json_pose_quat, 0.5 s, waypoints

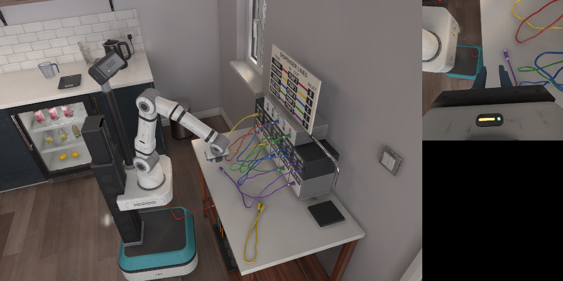R 426 -95 948, -10 50 -86, 98 18 -1, 28. Base. Camera 333 -1244 1997, 6 78 -63, 99 -12 -6
{"arm": {"position": [0.426, -0.095, 0.948], "rotation": [0.203, -0.619, -0.741, -0.166], "gripper": 0.028}, "base": [0.000, 0.000, 0.000]}

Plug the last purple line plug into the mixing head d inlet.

{"arm": {"position": [0.449, -0.058, 0.868], "rotation": [0.223, -0.526, -0.809, -0.136]}}
